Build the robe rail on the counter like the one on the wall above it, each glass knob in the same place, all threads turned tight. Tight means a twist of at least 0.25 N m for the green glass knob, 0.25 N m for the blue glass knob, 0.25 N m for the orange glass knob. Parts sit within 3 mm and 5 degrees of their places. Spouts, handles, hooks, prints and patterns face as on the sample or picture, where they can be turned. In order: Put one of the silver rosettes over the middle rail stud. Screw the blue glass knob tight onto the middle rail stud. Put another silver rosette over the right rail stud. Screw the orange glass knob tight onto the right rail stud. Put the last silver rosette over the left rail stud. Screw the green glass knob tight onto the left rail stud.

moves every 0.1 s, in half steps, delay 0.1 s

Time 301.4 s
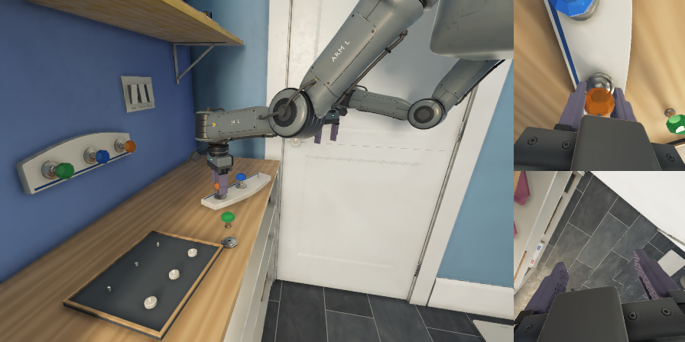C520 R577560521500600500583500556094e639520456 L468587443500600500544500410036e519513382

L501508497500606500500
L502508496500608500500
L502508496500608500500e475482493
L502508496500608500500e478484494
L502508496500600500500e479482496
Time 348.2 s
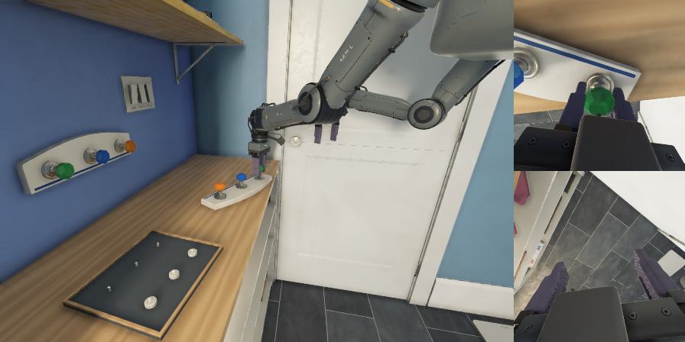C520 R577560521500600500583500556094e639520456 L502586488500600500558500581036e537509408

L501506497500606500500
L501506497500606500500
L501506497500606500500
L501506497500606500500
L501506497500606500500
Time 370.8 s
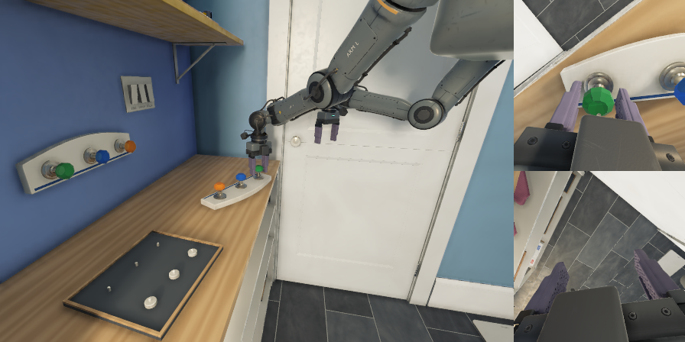C520 R577560521500600500583500556094e639520456 L502587488500600500417500445049e546500422

hold
hold
hold
hold
L500502500500546500500e499516482
L500502500500590500500
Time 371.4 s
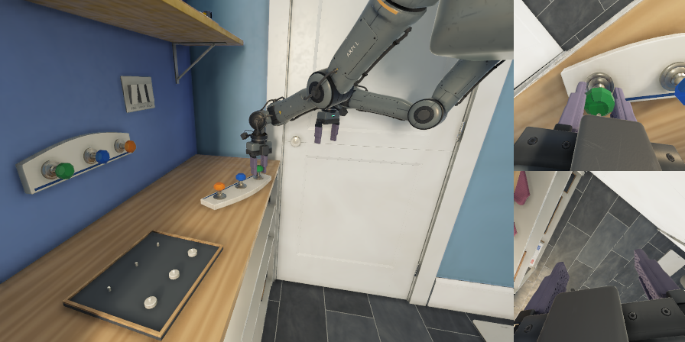C520 R577560521500600500583500556094e639520456 L502587488500600500417500445037e546500422

L501504497500604500500
L501506497500606500500
L501506497500606500500
L501506497500606500500
L501506497500608500500
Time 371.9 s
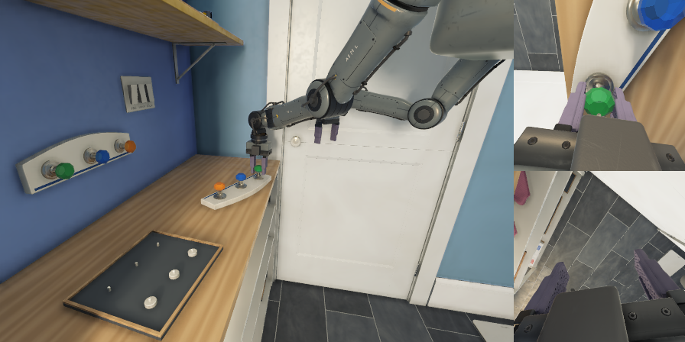C520 R577560521500600500583500556094e639520456 L502587488500600500406500534036e544506415

L502506496500608500500
L502506496500606500500
L502506496500606500500
L501506497500606500500
L501506497500606500500e471496489
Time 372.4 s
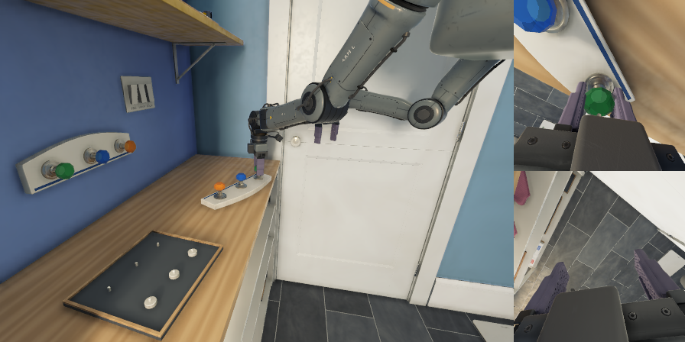C520 R577560521500600500583500556094e639520456 L502587488500600500479500598036e540509410

L501506497500606500500
L500506496500608500500
L500506496500608500500
L500506496500606500500
L500506496500606500500
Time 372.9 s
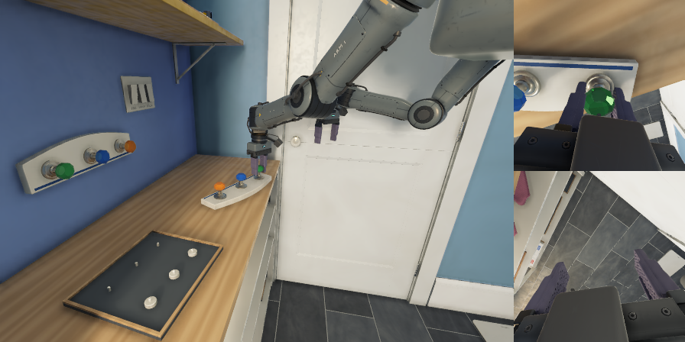C520 R577560521500600500583500556094e640520456 L502587489500600500579500562036e533506409

L500506496500606500500
L500506496500606500500
L500506496500606500500
L500506496500606500500
L500506496500606500500
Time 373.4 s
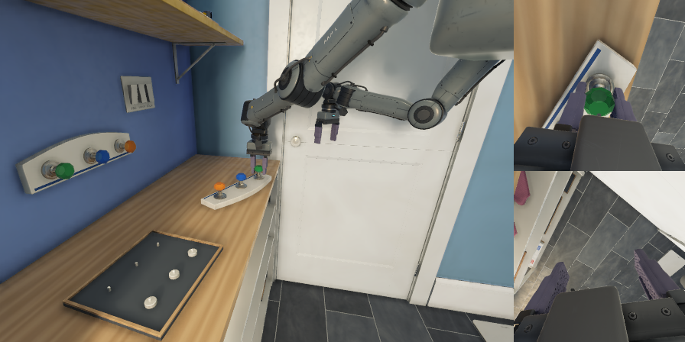C520 R577560521500600500583500556094e639520456 L502587489500600500594500467037e526499413

L500506496500606500500
L500508496500608500500
L500508496498606501500
L500508496498606501500
L500508496500606500500
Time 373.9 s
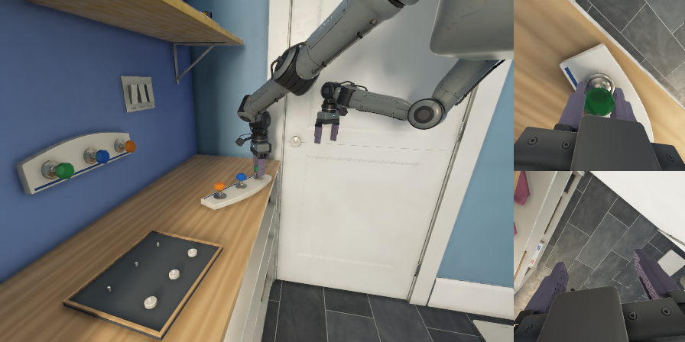C520 R577560521500600500583500556094e640520456 L502587488500600500522500402037e523491419

L500508496500600500500
L498508497500562500500
hold
hold
hold
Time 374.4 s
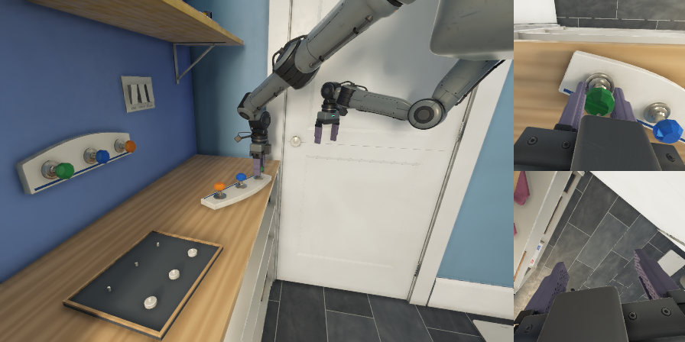C520 R577560521500600500583500556094e639520456 L502587488501600500465500406036e524487422

L500506496500500500513
hold
hold
hold
L499504498
hold
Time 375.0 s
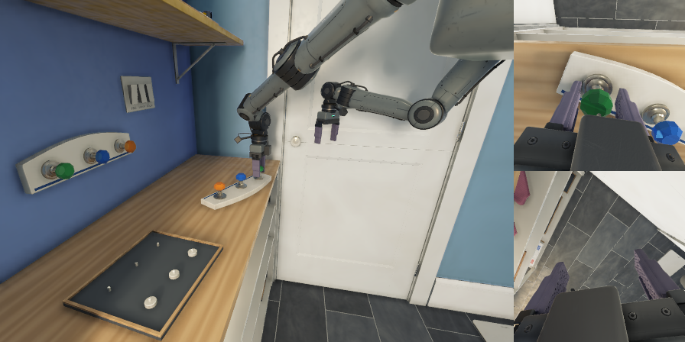C520 R577560520500600500583500556094e639520456 L502588488501600500465500406049e524487422

hold
hold
L501498502500456500500
L501496502500410500500
L500498500500396500500
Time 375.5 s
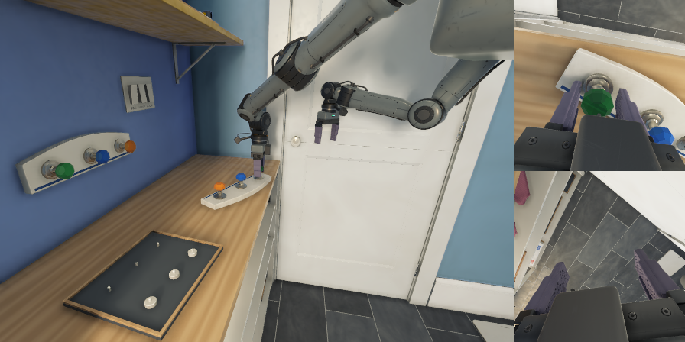C520 R577560521500600500583500556094e639520456 L502588488501600500488500401049e524488421

L499498498498396501500
L500498500500394500500
L501500502500394500500
L499500498500394500500
L500500500500396500500
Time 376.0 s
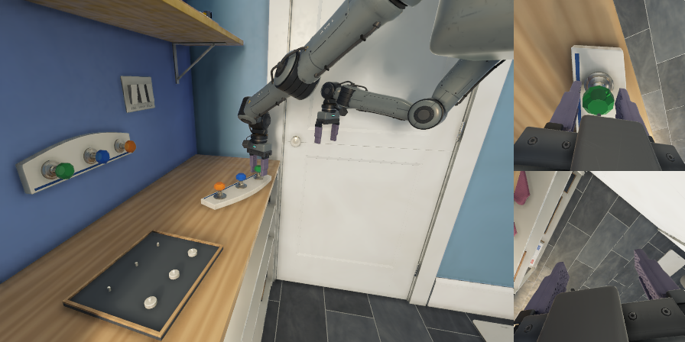C520 R577560521500600500583500556094e639520456 L502587488500600500577500437049e523493417

L500502500500396500500
L501500502500394500500
L501500502500394500500
L500500500500396500500
L499502498500396500500
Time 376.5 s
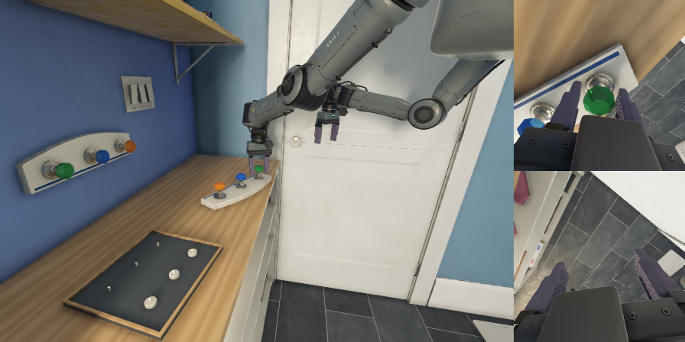C520 R577560521500600500583500556094e639520456 L502587488500600500595500532049e527501412

L500502500500396500500
L503500501500396500500
L501500502501396502500
L500500500499396503500
L500500500498396501500
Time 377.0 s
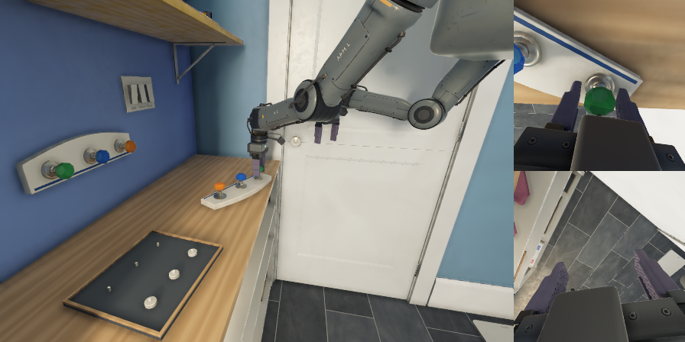C520 R577560521500600500583500556094e639520456 L502587488500600500523500597049e535508408

L499500503500396500500
L500500500501396502500
L500500500501396502500
L500500500500394500500
L498500501500396500500
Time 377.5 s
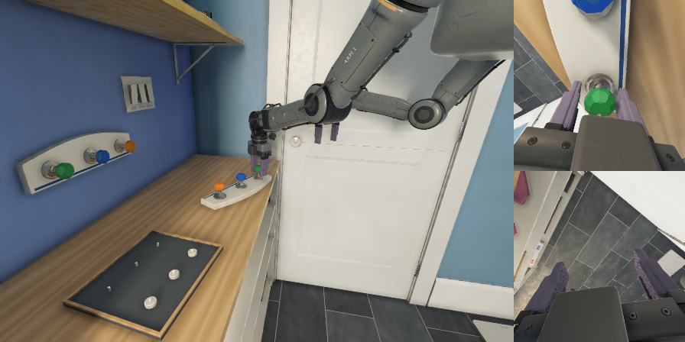C520 R577560520500600500583500556094e639520456 L502587488500600500430500571049e542509410

L498500501498396501500
L500500500498396501500
L501498502498396501500e509480525
L499500498498396501500
L497500499501402502500
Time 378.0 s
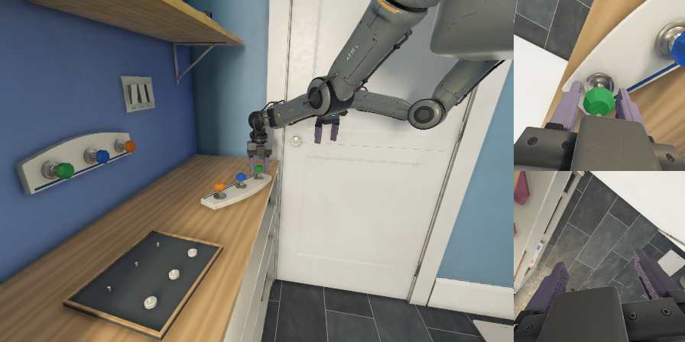C520 R577560521500600500583500556094e639520456 L502587488501600500402500479049e545504417

L500500500501440502500
hold
hold
hold
L499498503500500500500
